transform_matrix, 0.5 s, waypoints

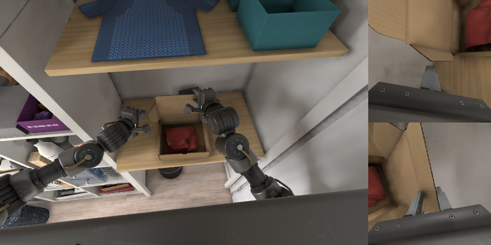R 585 -100 297, 87 24 -44, 45 -2 89, 33. L 581 125 216, 80 -34 -50, -46 19 -87, 0. Base. Head -6 57. Camera 138 -7 824, 53 -5 -85, -10 -99 0
right matrix: -0.205 0.453 0.867 0.585 0.971 -0.020 0.240 -0.100 0.126 0.891 -0.436 0.297; gripper: 0.033
left matrix: -0.389 -0.463 0.796 0.581 -0.921 0.188 -0.341 0.125 0.008 -0.866 -0.500 0.216; gripper: 0.000
base: 0.000 0.000 0.000
head: -0.100 1.000

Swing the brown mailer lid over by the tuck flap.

right matrix: -0.204 0.469 0.859 0.586 0.969 -0.026 0.244 -0.099 0.137 0.883 -0.450 0.290; gripper: 0.028
left matrix: -0.389 -0.464 0.796 0.583 -0.921 0.189 -0.340 0.125 0.008 -0.865 -0.501 0.216
head: -0.103 1.001
